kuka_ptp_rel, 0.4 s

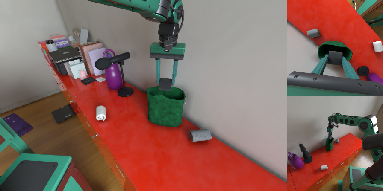R joints -50 38 -2 73 -8 66 -22, 707 500 915, -1 7 -100, -98 20 2, 57. Camera 672 -44 1228, -11 80 -59, 99 9 -6

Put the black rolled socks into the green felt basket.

PTP_REL {A1 -0.87, A2 3.80, A3 -1.26, A4 5.23, A5 0.54, A6 -9.50, A7 -1.58}
GRIP(53.8)
